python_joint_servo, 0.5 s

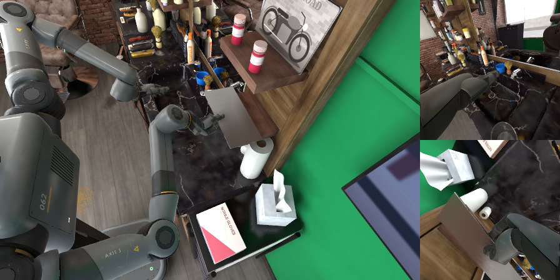R joints 59 4 -66 86 7 -77 -114, 617 202 1214, 94 34 0, 2 -5 -100, 0, tips 17 39 122, 24 53 124, 6 51 125, -13 49 120. L joints 80 124 -106 136 -143 58 -45, 400 442 1110, 39 -9 -92, -29 -96 -3, 4, tips 71 -87 86, 29 -105 120, 6 -110 128, -18 -104 122. Torso joints 839. Camera 411 -299 1851, 18 54 -83, 96 -26 4
right.servo_j([1.036, 0.068, -1.145, 1.494, 0.119, -1.339, -1.993])
right.gripper.move(0.000)
right.move_thumb(0.017, 0.039, 0.122)
right.move_index(0.024, 0.053, 0.124)
right.move_middle(0.006, 0.051, 0.125)
right.move_ring(-0.013, 0.049, 0.120)
left.servo_j([1.388, 2.157, -1.858, 2.382, -2.503, 1.014, -0.794])
left.gripper.move(0.004)
left.move_thumb(0.071, -0.087, 0.086)
left.move_index(0.029, -0.105, 0.120)
left.move_middle(0.006, -0.110, 0.128)
left.move_ring(-0.018, -0.104, 0.122)
torso.move(0.839)

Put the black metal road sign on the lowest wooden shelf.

right.servo_j([1.026, 0.070, -1.228, 1.437, 0.030, -1.285, -1.962])
right.move_thumb(0.020, 0.059, 0.113)
right.move_index(0.023, 0.040, 0.118)
right.move_middle(0.006, 0.042, 0.120)
right.move_ring(-0.013, 0.048, 0.119)
left.servo_j([1.388, 2.158, -1.858, 2.383, -2.503, 1.015, -0.794])
left.move_thumb(0.072, -0.087, 0.086)
left.move_middle(0.006, -0.111, 0.128)
left.move_ring(-0.017, -0.104, 0.122)
